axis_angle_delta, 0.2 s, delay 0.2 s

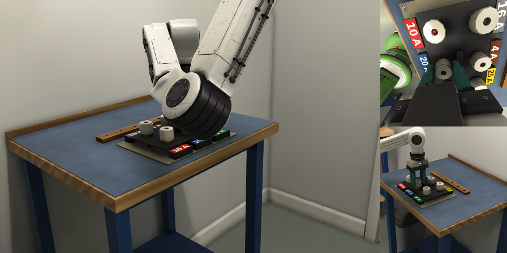R 539 -98 64, 0 0 -100, 84 -54 0, 43. Base. Camera 334 826 373, 20 -93 -32, -98 -20 -3

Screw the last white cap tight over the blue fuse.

position: 0.0 0.0 0.0; rotation: -0.18 0.71 -0.68 0.2; gripper: 2.5
base: 0.0 0.0 0.0
